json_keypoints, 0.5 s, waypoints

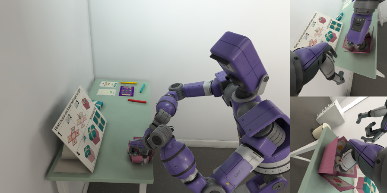R 539 1 855, 42 -15 -89, 34 94 0, 15, tips 15 25 124, 15 67 126, 7 44 67, -10 41 59. L 559 130 940, 15 14 -98, -68 73 0, 37, tips 15 -11 112, 15 -82 113, 6 -44 74, -10 -40 66. Base. Camera 563 798 1653, -3 -87 -50, -100 1 5
{"right": {"points": [488.5, 18.9, 961.9, 533.4, -15.9, 854.7, 545.5, 17.1, 854.8], "thumb": [14.9, 25.2, 124.3], "index": [15.0, 67.1, 125.8], "middle": [6.6, 43.7, 66.7], "ring": [-9.7, 41.1, 58.9]}, "left": {"points": [540.9, 113.3, 1056.9, 540.1, 151.2, 939.6, 578.5, 109.8, 939.5], "thumb": [15.2, -11.5, 111.8], "index": [15.1, -82.3, 113.2], "middle": [6.0, -43.6, 74.0], "ring": [-9.8, -40.4, 66.1]}, "base": [0.0, 0.0, 0.000]}

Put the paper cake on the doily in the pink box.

{"right": {"points": [488.6, 18.9, 961.9, 532.4, -18.3, 854.7, 546.3, 19.4, 854.8], "thumb": [14.9, 22.4, 124.5], "index": [15.0, 71.3, 125.8], "middle": [6.5, 43.7, 66.6], "ring": [-9.7, 41.1, 58.8]}, "left": {"points": [541.0, 113.3, 1056.9, 540.1, 151.4, 939.6, 578.8, 109.6, 939.5], "thumb": [15.2, -11.3, 111.8], "middle": [6.0, -43.6, 74.1], "ring": [-9.8, -40.4, 66.2]}}
